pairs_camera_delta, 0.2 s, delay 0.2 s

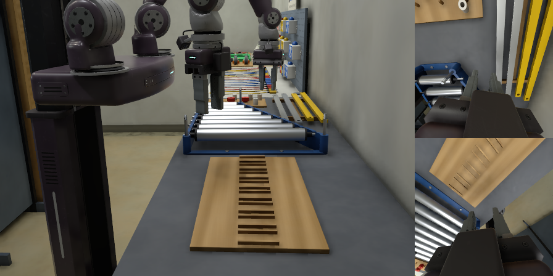R 5 -70 871, 3 96 29, -65 24 -72, 40. L 206 -176 1374, 2 96 29, 94 8 -32, 28. Base. Camera 325, -3 -96 -28

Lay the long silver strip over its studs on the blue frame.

R: position x=-1 y=+3 z=-8 rotation rx=-0.9 ry=+0.5 rz=-0.1 | L: position x=+67 y=+26 z=-47 rotation rx=-0.7 ry=-11.9 rz=-4.0 | base forward=+0 left=+0 turn_left=+0.0
